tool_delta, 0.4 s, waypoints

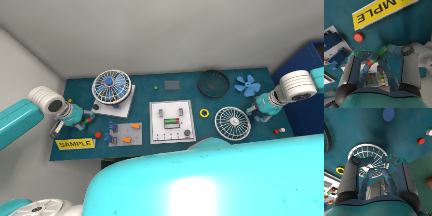R 382 595 218, 0 100 -1, 10 -1 -99, 28, tips 0 -21 123, 21 0 123, 0 21 123, -21 0 123. L -355 613 189, -1 100 0, -90 -1 -44, 56, tips 0 34 123, 10 0 115, 0 -36 123, -10 0 115. Base. Camera 694, -2 93 38, 100 2 0

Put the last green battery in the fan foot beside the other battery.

R500500500500500500501t500500500i500500500m500500500r500500500 L542448460501501509485t500486496i506500503m500521494r494500503
